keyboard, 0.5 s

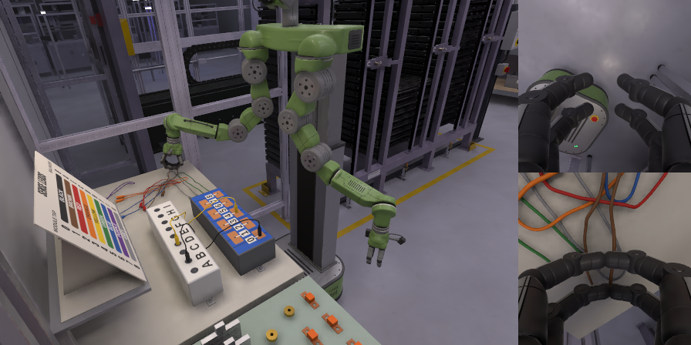R -490 724 1385, -22 98 -1, -98 -22 -5, 0, tips 18 -5 131, 18 6 131, -18 11 130, -18 -1 131. L 408 917 889, 1 100 -1, -48 0 -88, 24, tips 18 20 146, 18 -20 147, -18 -20 147, -18 20 147. Base. Camera 1586, -3 49 87, 100 6 0

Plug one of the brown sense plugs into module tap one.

R> z125 thumb 0 -72 18 index 0 71 20 middle 0 65 19 ring 0 -78 20 L> x1
